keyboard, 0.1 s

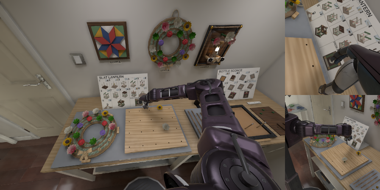R 9 570 476, 6 100 6, -66 -1 75, 60, tips 12 3 104, 20 75 105, 5 76 105, -9 34 55, -18 33 50. Base. Head -26 44. Camera 709, 0 70 72, 100 0 0

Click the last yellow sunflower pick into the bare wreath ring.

> d22 f1 w7 l1 x1
